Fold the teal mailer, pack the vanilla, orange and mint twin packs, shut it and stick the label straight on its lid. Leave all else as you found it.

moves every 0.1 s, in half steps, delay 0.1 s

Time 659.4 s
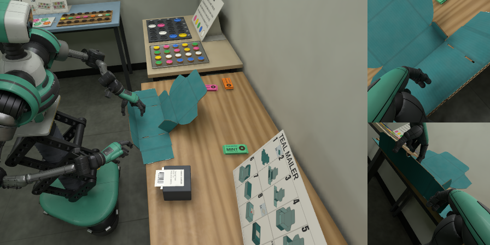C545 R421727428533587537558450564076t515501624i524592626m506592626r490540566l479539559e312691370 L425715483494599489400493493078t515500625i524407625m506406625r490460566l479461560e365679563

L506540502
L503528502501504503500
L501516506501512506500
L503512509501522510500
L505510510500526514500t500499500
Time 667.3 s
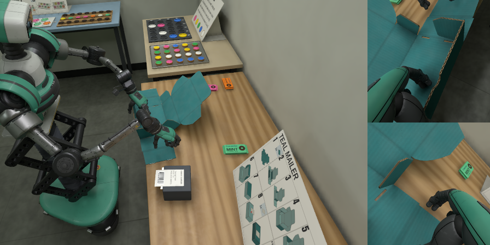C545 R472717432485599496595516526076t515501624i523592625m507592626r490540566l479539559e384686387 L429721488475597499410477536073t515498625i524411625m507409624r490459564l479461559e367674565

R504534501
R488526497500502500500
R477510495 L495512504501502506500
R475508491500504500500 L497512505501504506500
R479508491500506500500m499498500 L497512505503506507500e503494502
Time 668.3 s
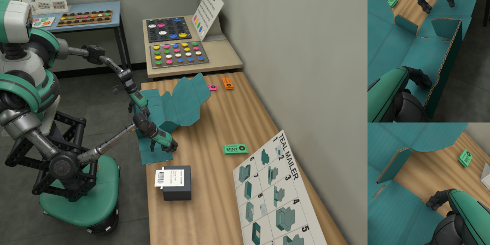C545 R467722430484599498597516516076t515501624i524592625m506593625r490540566l479539559e380689385 L429721489474597501413476543071t515498625i524412625m506413624r490459564l479461559e367673565

hold
L498512503
R499508497499500504500m499495500 L498512503499500504500
hold
Rm499495500
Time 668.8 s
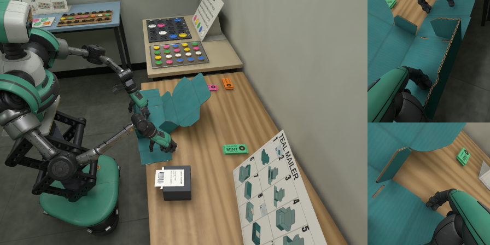C545 R466721429485599498598516515076t515501624i524591626m507593625r490540566l479539559e379690384 L429721489474597502414476545070t515498625i524412625m506413624r490459564l479461559e367673565

R497504498499500502500
R491482503502492494500m499495500
R481460507504484486500
R463462502506476480500i500501499m500495500
R445480493508472481500m501501500
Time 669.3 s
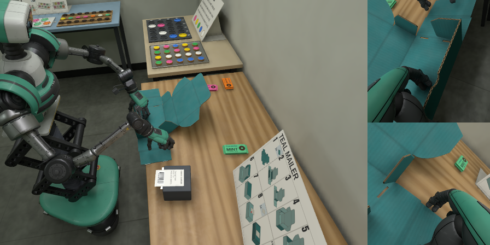C545 R464716430492600499597508522074t515501624i524591626m506589625r490540566l479539559e377690382 L429721489474597502414476545070t515498625i524413625m506414624r490459564l479461559e367673565

R436496489509470482500m501503500
R433498489509470482500
R434500491509470482500m500502500
R437502490510470481500
R444506490511474479500e413482455
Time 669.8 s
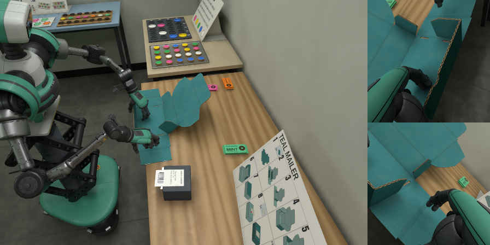C545 R448715428509599506588489547076t515501624i524592625m506591625r490540566l479539559e358689366 L429721489474597502414476545070t515498625i524413625m506413624r490459564l479461559e367673565

R451512492514478478500
R456518495518484476500
R461524494521486475500
R466526494522488474500
R470528495523490472500
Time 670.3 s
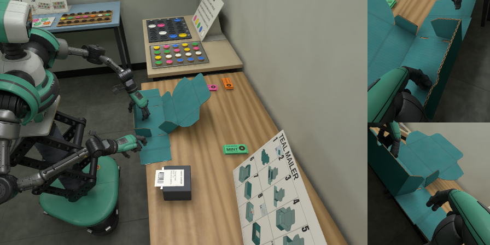C545 R436718427528593523574464557076t515501624i524592625m506592625r490540566l479539559e336684357 L429721489474597502414476545070t515498625i524412625m506413624r490459564l479461559e367673565

R475524498523492477500
R485522497516496482500e526414445
R488522497513498484500e579378437
R483524493515498481500
R474524492520492477500
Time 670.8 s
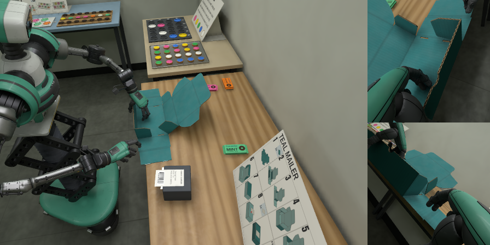C545 R431723426544581538562442553076t515501624i524592625m506592625r490540566l479539559e336665346 L429721489474597502414476545070t515498625i524412625m506413624r490459564l479461559e367673565

R474528492524494475500
R475534498525494473500
R482544502523500472500
R493552507522508474500
R501560510521514475500
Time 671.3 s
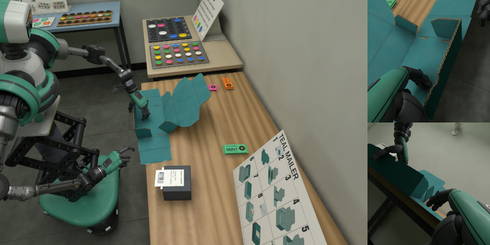C545 R426731426559560554544420541076t515501624i524592625m506592625r490540566l479539559e341666346 L429721489474597502414476545070t515498625i524413625m506413624r490459564l479461559e367673565

R507562512520518477500
R516550513515514481500
R529530514510510488500
R542512513504506493500
R549502513
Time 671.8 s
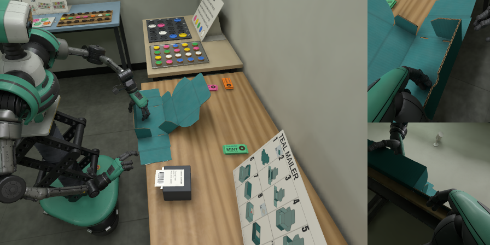C545 R430742429574541554533409524076t515501624i524592625m506592625r490540566l479539559e338688361 L429721489474597502414476545070t515498625i524412625m506413624r490459564l479461559e367673565

R541484507
R522460503
R508444498499498502500
R506438499498494503500
R507438500496486507500m500503500
